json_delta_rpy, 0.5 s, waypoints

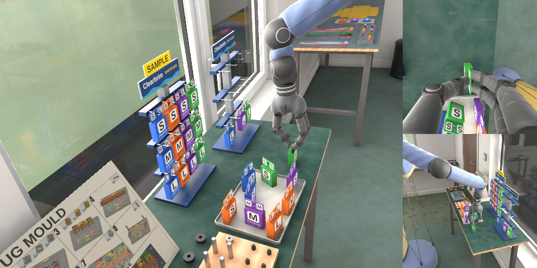R 688 -385 87, -13 1 -99, -99 -10 13, 0, tips 0 -10 176, 15 9 178, -15 12 178. Base. Camera 325 494 692, 57 -65 -50, -80 -59 -13

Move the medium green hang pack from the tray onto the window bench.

{"arm": {"position": {"x": -0.4, "y": 0.5, "z": -0.9}, "rotation": {"roll": 0.0, "pitch": 0.0, "yaw": -0.2}, "grip": 0.07, "thumb": {"thumb_x": 0.0, "thumb_y": -7.4, "thumb_z": 0.3}, "index": {"index_x": 0.0, "index_y": 7.0, "index_z": 0.3}, "middle": {"middle_x": 0.0, "middle_y": 5.3, "middle_z": 0.3}}}
